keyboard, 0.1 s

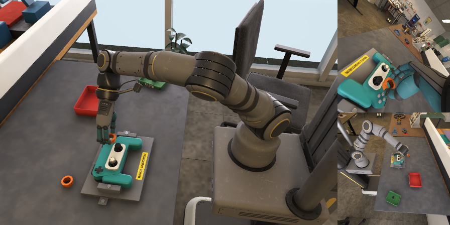R -169 587 500, 0 100 1, -27 1 -96, 26, tips 13 21 104, 20 60 105, 5 59 105. Base. Camera 1560, 1 70 72, 100 -1 0

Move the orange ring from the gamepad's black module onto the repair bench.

> a11 w8 e11 x15 thumb 0 2 -1 index 0 -2 0 middle 0 -2 0
